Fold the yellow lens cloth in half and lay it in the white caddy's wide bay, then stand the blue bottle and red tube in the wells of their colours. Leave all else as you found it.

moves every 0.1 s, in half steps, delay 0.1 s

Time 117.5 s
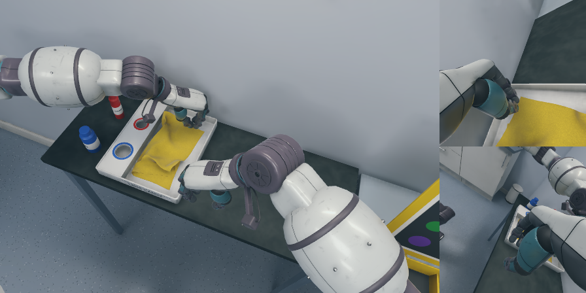C556 R502658318500600501407500537037t521529653i530587654m506587654e592628223 L489678392504599510405507470000t521449653i530436655m506435654e348623367

Lt500497499i500503499m500500501
R500500500 L500500500500498500500m500499501
Lm500499500
hold
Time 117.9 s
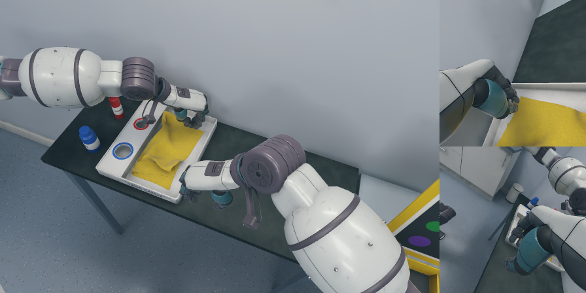C556 R502658318500600500407500537037t521529653i530587654m506587654e592628223 L489678392504599510405507469000t521450653i530435655m506435654e349623367

L500504500
L500520500i500502499
L501536502
L501536502
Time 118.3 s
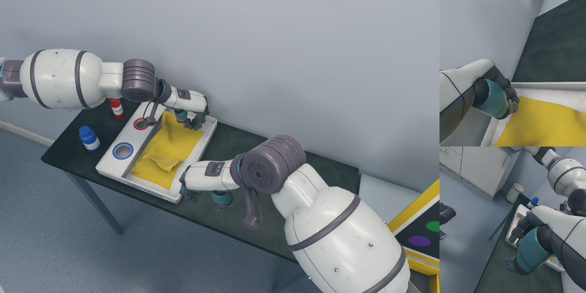C556 R502658318500600500407500537037t521529653i530587654m506587654e592628223 L489682392504599510405507469000t521449653i531435655m506435654e349625367

L501526502
L500514500i499504499
Lt501491497i499510497m500502499
L498510501t502485495i499514495m500504498
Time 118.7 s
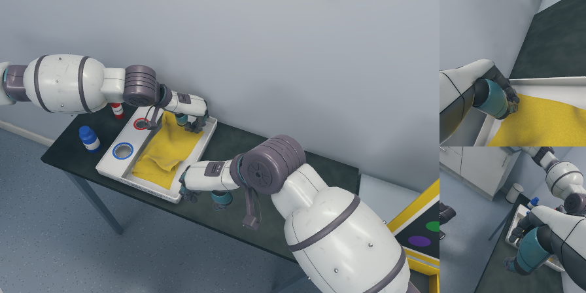C556 R502658318500600500407500537037t521529653i530587654m506587654e592628223 L489684392504599510405507469000t520449652i530436655m506435654e349626367

L497508499t503483494i499514495
L493508495
L486506487m501503499
L482506483
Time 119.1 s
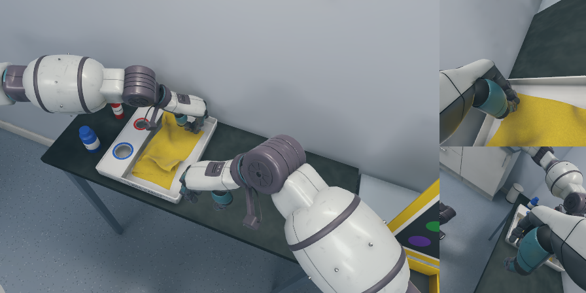C556 R502658318500600500407500537037t521529653i530587654m506587654e592628223 L488684391504599510405507469000t519447652i530437655m506436653e347627367

L482508483
L482508483
L482508483
L480508484
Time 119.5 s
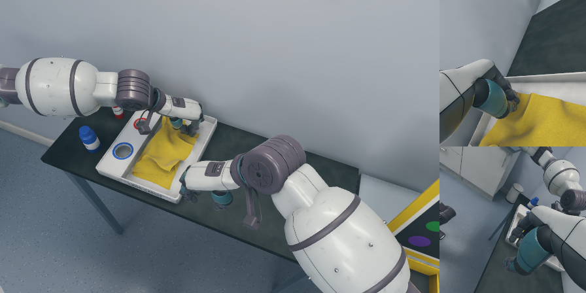C556 R502658318500600500407500537037t521529653i530587654m506587654e592628223 L485684388505599510405508469000t519447652i530437655m506436653e344627365

L479508486
L477508487
L477508487
L478508489
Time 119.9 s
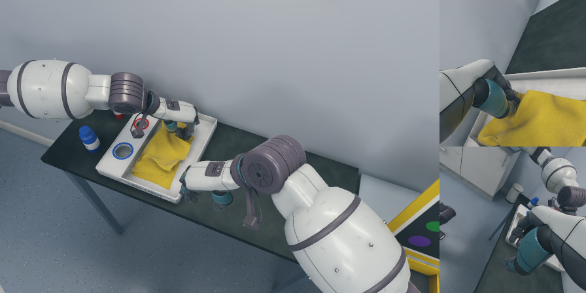C556 R502658318500600500407500537037t521529653i530587654m506587654e592628223 L481684385505599510405508469000t520447652i530436655m506436653e340627364

L478508489
L485508492
hold
hold
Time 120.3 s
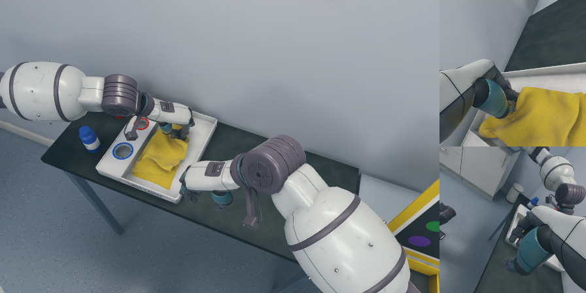C556 R502658318500600500407500537037t521529653i530587654m506587654e592628223 L478684384505599510405508469000t520447652i530436655m506436653e337627363

hold
L498496501
L498488501
L499472507
L501460518
L502460542
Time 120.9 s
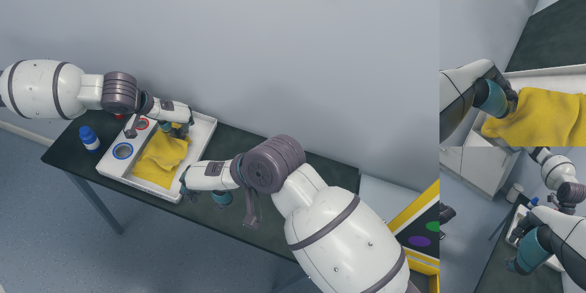C556 R502658318500600500407500537037t521529653i530587654m506587654e592628223 L478680385504599510405507469000t519447652i530437655m506436653e337625363

L504470557499502503500
L504482557e514486506
L503488544t503487496i499510496m500502499e514488504
L501494522i499509496
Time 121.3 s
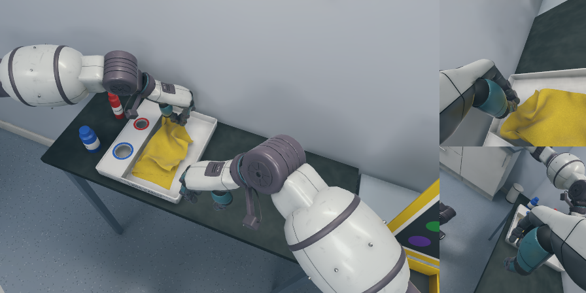C556 R502658318500600500407500537037t521529653i530587654m506587654e592628223 L478675395503600509405506470000t519447652i530437655m506436653e340623364

L501498506t503493498i499505497m499500500
Lt502500500i500500499m500498501
hold
Lt501500499
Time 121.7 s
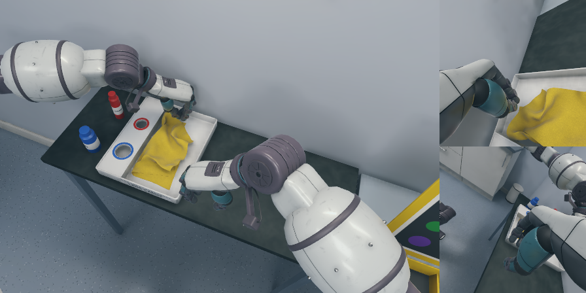C556 R502658318500600500407500537037t521529653i530587654m506587654e592627223 L479674397503600509405506470000t520447652i531435655m506435654e340623364

hold
R500500500 L502508504502500492500
L505518509504502486500
L504530512504502482500t501499500
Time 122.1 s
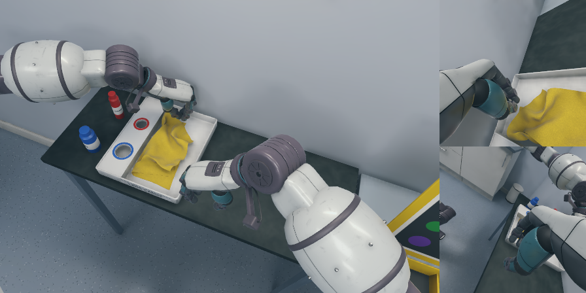C556 R502658318500600500407500537037t521529653i530587654m506587654e592627223 L479675397506599510405509470000t520448652i531435655m506434654e339625364

L507532512506502481500
L506530506504500486500
L504520503
L503508501
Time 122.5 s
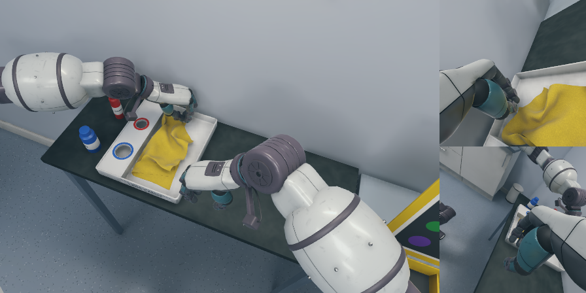C556 R502658318500600500407500537037t521529653i530587654m506587654e592627223 L481681399516598513406520471000t520448652i531435655m506434654e336630363

hold
hold
hold
L495488496499500498500
L491476491499500494500
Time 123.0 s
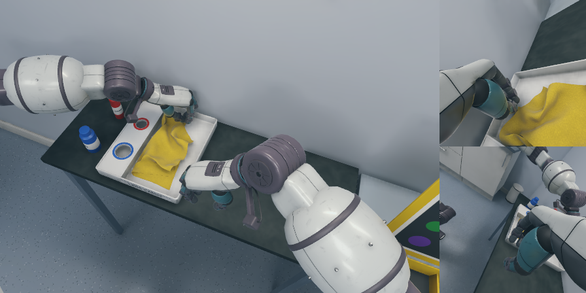C556 R502658318500600500407500537037t521529653i530587654m506587654e592627223 L481682399517598513406520471000t520448652i531435655m506434654e336630362

L487468489498502492500e476486493
L487472489498502492500
L492480493
hold
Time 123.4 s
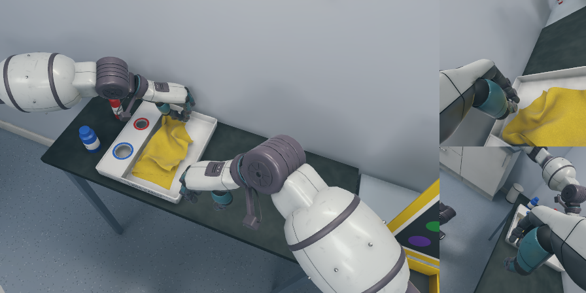C556 R502658318500600500407500537037t521529653i530587654m506587654e592628223 L479676397522597512407524472000t520448652i531435655m506434654e331628361

hold
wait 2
Lt501500500i500501500
Lt517493499i501490503m499495502
Lt544479490i504446502m498467508
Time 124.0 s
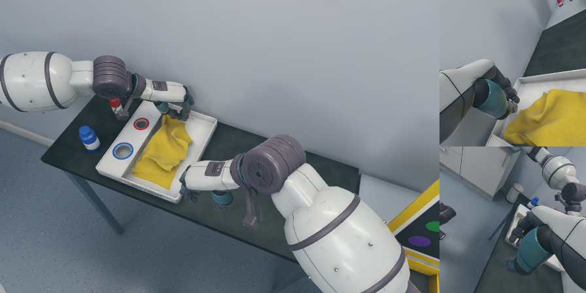C556 R502658318500600500407500537037t521529653i530587654m506587654e592628223 L479675397522597512407524472000t520448652i531435655m506434654e331628361

Lt558461473i508407481m499418501
Lt546447456i505407466m501398481
Lt512443448m502417469
Lt493458460m501456473
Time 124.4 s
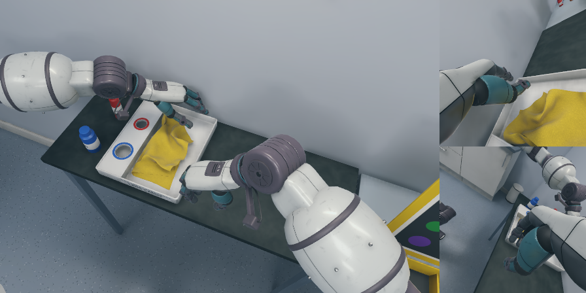C556 R502658318500600500407500537037t521529653i530587654m506587654e592628223 L479676396522597512407524472039t583404620i538338636m509351655e331629361

Lt493479479i499496495m496473481
Lt497496498i495510509m492490493
Lt499517512i489545529m491534512
Lt487536518i489585532m491592497
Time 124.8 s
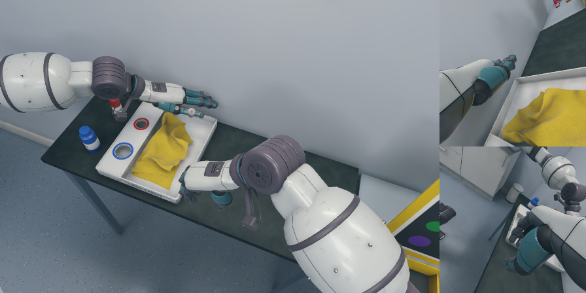C556 R502658318500600500407500537037t521529653i530587654m506587654e592628223 L478676396522597512406524474022t576375593i535333631m515331643e331628361

Lt472552511i494598518m493611459
Lt460555496i498566503m501577443
Lt469539492
Lt484520494
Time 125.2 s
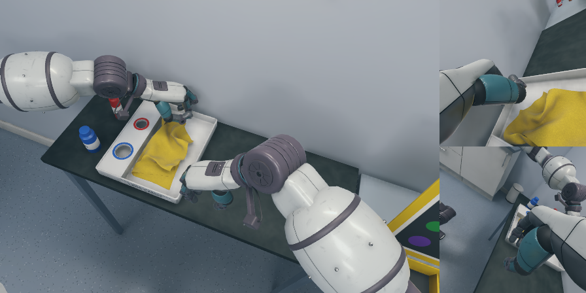C556 R502658319500600500407500537037t521529653i530587654m506587654e592628223 L479676397522597512407524472000t544431606i525433656m508444605e331628361

Lt490506494i501503499m501501493
L501502502m500500494
L499512507t498502498
L500524513i500505499
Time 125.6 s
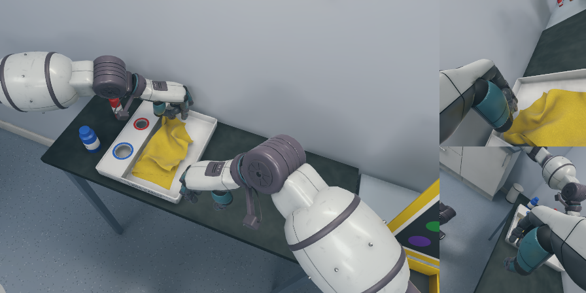C556 R502658318500600500407500537037t521529653i530587654m506587654e592628223 L479676397522597512407524472000t531444601i526436655m509446594e331629361

L501532515t499501499i500505499
L500530513
L499522507i500501500
L501512502
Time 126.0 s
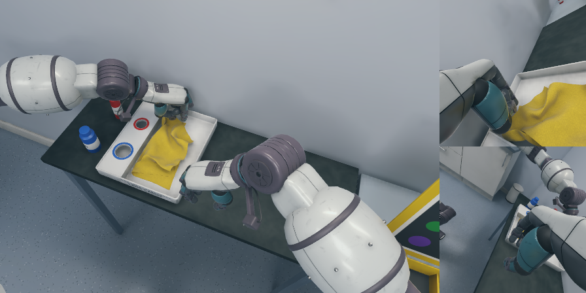C556 R502658318500600500407500537037t521529653i530587654m506587654e592628223 L479682400522597512407524472000t530446600i526440654m508445593e332632361

L502504499
hold
hold
hold
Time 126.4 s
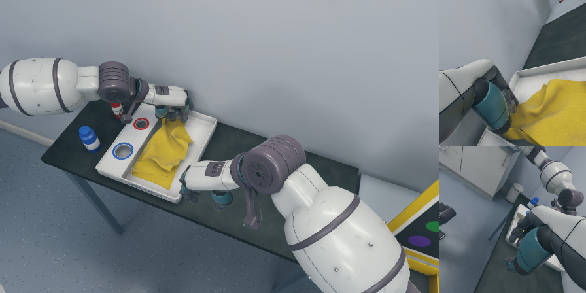C556 R502658318500600500407500537037t521529653i530587654m506587654e592628223 L479683400522597512407524472000t530446600i526440654m508445593e332632361

L503502501
L505506502
L507510501
L505512502
L501512502
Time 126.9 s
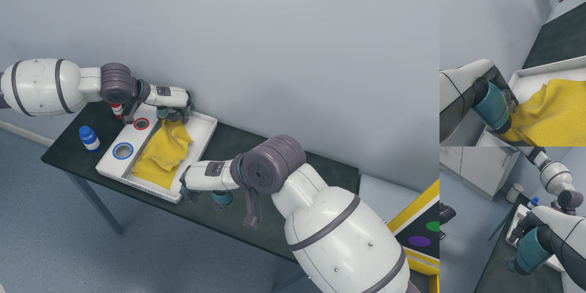C556 R502658318500600500407500537037t521529653i530587654m506587654e592628223 L480684400522597512407524472000t530446600i526440654m508445593e334633362

L498510501
L500508500i500501500
L506506499
L514506497
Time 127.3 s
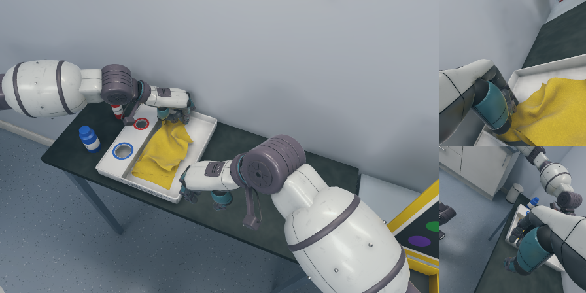C556 R502658318500600500407500537037t521529653i530587654m506587654e592628223 L480685400522597512407525472000t530446600i526441653m508445593e334633362

L521506493
L525508491
L525508491
L525508491i500498501
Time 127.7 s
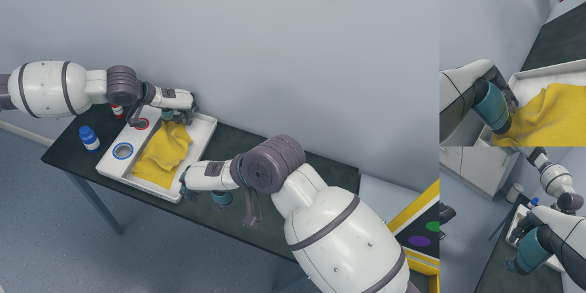C556 R502658318500600500407500537037t521529653i530587654m506587654e592628224 L485685399522597512407524472000t530446600i526442653m508445593e337634363

L525508491
L527510490
L527510490
L527510490
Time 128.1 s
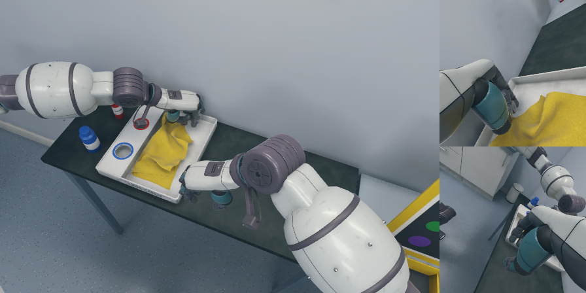C556 R502658318500600500407500537037t521529653i530587654m506587654e592628224 L489685398522597512407525472000t530446600i527444652m508445593e341635364

L527510490
L527510490
L527510490i499495502
L521510493
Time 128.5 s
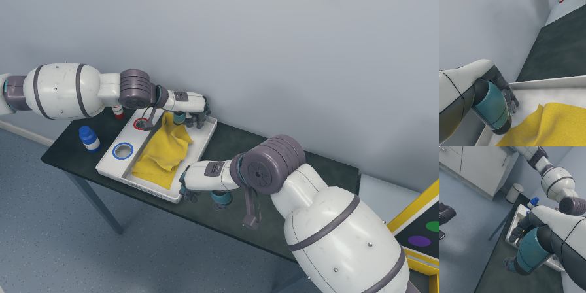C556 R502658318500600500407500537037t521529653i530587654m506587654e592628224 L494685396522597512407524472000t530446600i527444652m508445593e345636365

L513510495i498493502
Li498492502
hold
hold
L503498501i498492502
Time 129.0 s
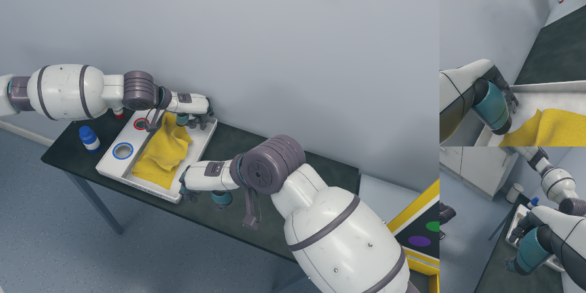C556 R502658318500600500407500537037t521529653i530587654m506587654e592628223 L495685395522597512407524472000t530446600i526441653m508445593e347636366

L503492501
L502478499i499495502
L500466496i500499500
L494460485i500503499
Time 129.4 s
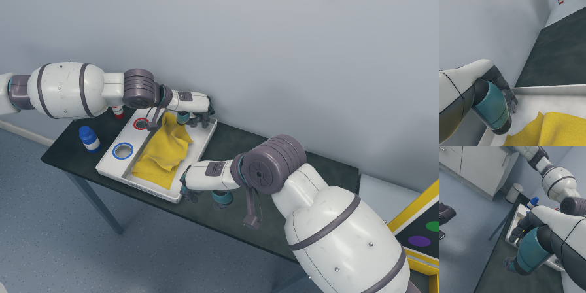C556 R502658318500600500407500537037t521529653i530587654m506587654e592628223 L496681395522597512407524472000t530446600i525436655m508445593e347635366

L491466475i501504499
L489476472i501504499
L490484478i500501500
L495492487i500501500
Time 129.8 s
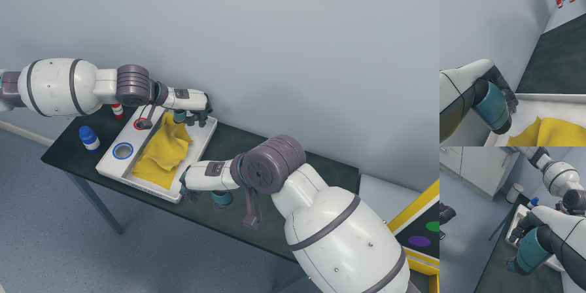C556 R502658318500600500407500537037t521529653i530587654m506587654e592628223 L494676390522597512407524472000t530446600i526440654m508445593e344633365

hold
hold
hold
L481502510e484494495
L459502522i500501500e465490489
